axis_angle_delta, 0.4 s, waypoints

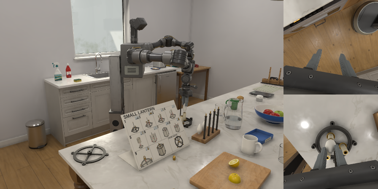R 472 -267 144, -1 0 -100, 53 -84 0, 23. L 589 402 271, 0 0 -100, -99 -13 0, 50. Base. Camera 239 -1911 683, -6 96 -27, 100 6 0

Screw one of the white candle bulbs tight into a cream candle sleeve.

right position: 0.1 -0.1 0.0; rotation: 0.00 0.00 -1.00 51.8; gripper: 1.5
left position: 0.0 0.0 0.0
base: 0.0 0.0 0.0
